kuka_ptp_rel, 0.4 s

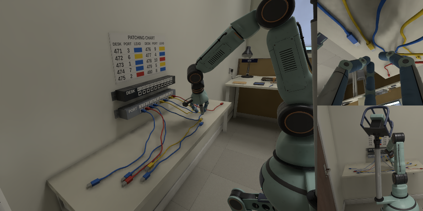R joints -3 1 121 -33 52 85, 362 -88 66, 0 -42 -91, 50 -79 37, 15, tips 0 -8 147, 26 15 147, -7 5 146. Torso joints 125. Base. Camera 42 728 413, 57 -75 -33, -80 -59 -6

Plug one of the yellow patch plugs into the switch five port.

PTP_REL {A1 0.53, A2 1.90, A3 0.83, A4 -0.30, A5 -2.54, A6 1.12}
GRIP(13.2)
